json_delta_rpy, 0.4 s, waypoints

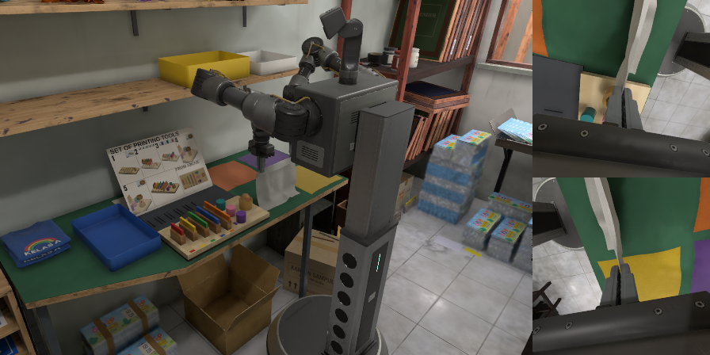R 376 -110 182, -1 -1 -100, 100 3 -1, 3. L 372 91 181, -1 1 -100, -100 -2 1, 2. Base. Camera -699 1100 895, 64 -62 -46, -69 -72 2

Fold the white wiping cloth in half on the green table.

{"right": {"position": {"x": 30.1, "y": 0.6, "z": -30.1}, "rotation": {"roll": 0.0, "pitch": -0.2, "yaw": 0.0}, "grip": 0.04}, "left": {"position": {"x": 29.9, "y": 0.9, "z": -30.3}, "rotation": {"roll": -0.1, "pitch": -0.1, "yaw": 0.0}, "grip": 0.00}}
